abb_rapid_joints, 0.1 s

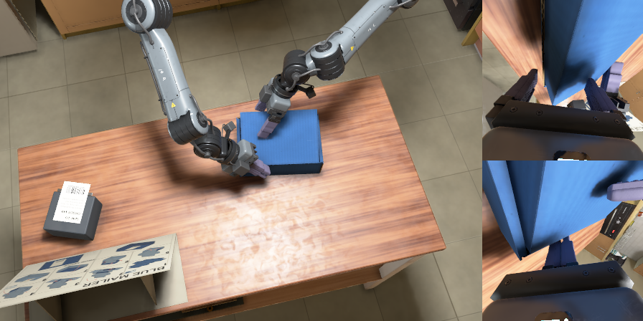R joints 46 16 -67 41 -46 12 82, 571 -51 77, 15 70 -70, -29 71 64, 5. L joints 23 17 -54 89 -46 -46 10, 431 -47 115, 24 -42 -87, 96 0 27, 93. Torso joints 785. Base. Camera 1067 -110 1343, -39 0 -92, 5 100 -2
T_ROB_R: MoveAbsJ [46.2,16.5,-66.9,41.2,-45.7,12.3,81.6], vmax, fine, tool0;
T_ROB_R: g_MoveTo 5.2;
T_ROB_L: MoveAbsJ [23.4,17.1,-53.8,88.9,-45.8,-46.3,10.1], vmax, fine, tool0;
T_ROB_L: g_MoveTo 92.7;
Set_torso [785.4];
Set_base [0.0,0.0,0.0];

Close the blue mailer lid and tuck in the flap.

T_ROB_R: MoveAbsJ [46.2,16.6,-66.8,41.4,-45.8,12.3,81.6], vmax, fine, tool0;
T_ROB_R: g_MoveTo 7.6;
T_ROB_L: MoveAbsJ [23.0,17.0,-54.7,87.8,-44.0,-45.6,8.9], vmax, fine, tool0;
T_ROB_L: g_MoveTo 92.6;
